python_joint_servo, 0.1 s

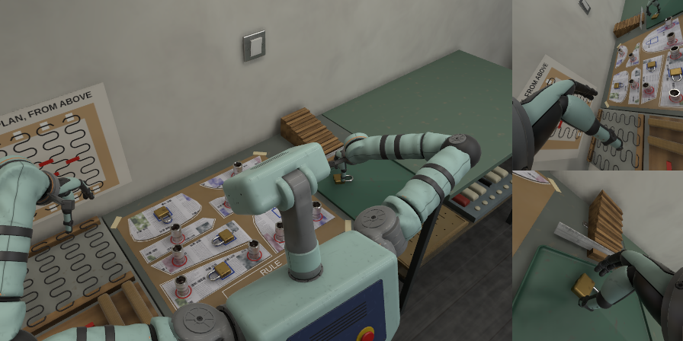R joints 88 110 -89 118 75 -58 89, 501 -466 838, 0 0 -100, 90 -44 0, 53, tips 13 6 104, 17 72 105, 3 72 105. L joints 104 102 -45 100 153 -105 29, 466 328 1142, 0 0 -100, -77 64 0, 81, tips 13 10 103, 18 -89 104, 3 -90 105. Torso joints 131. Base. Camera -291 334 1800, 65 -39 -65, -53 -84 -3
right.servo_j([1.538, 1.927, -1.557, 2.064, 1.301, -1.004, 1.549])
right.gripper.move(0.053)
right.move_thumb(0.013, 0.006, 0.104)
right.move_index(0.017, 0.072, 0.105)
right.move_middle(0.003, 0.072, 0.105)
left.servo_j([1.808, 1.780, -0.786, 1.740, 2.679, -1.840, 0.501])
left.gripper.move(0.081)
left.move_thumb(0.013, 0.010, 0.103)
left.move_index(0.018, -0.089, 0.104)
left.move_middle(0.003, -0.090, 0.105)
torso.move(0.131)
base.move(0.000, 0.000, 0.000)

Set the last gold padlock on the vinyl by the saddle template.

right.servo_j([1.533, 1.920, -1.559, 2.064, 1.291, -1.009, 1.568])
right.gripper.move(0.051)
right.move_thumb(0.013, 0.009, 0.104)
right.move_index(0.017, 0.069, 0.105)
right.move_middle(0.003, 0.070, 0.105)
